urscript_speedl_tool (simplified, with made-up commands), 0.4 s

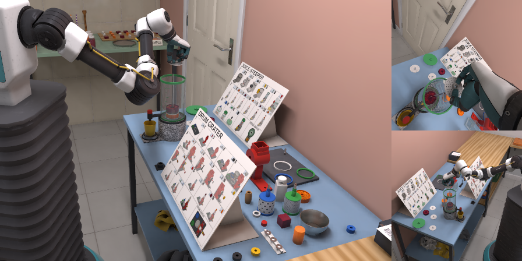R -59 485 1579, 1 100 0, 74 -1 67, 7, tips 18 29 107, 19 57 108, 6 45 63, -11 43 56, -22 42 51. Base. Camera 822, 2 45 89, 100 -4 0

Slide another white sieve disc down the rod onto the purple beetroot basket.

speedl(in_tool([-0.015, -0.005, -0.001, -0.01, 0.01, 0.03]), a=5)
rq_move(244)
set_thumb([-0.003, -0.003, 0.000])
set_index([-0.002, 0.004, 0.003])
set_middle([0.000, -0.003, 0.010])
set_ring([0.000, -0.003, 0.008])
set_little([0.002, -0.003, 0.008])
set_base([0.000, 0.000, 0.000])
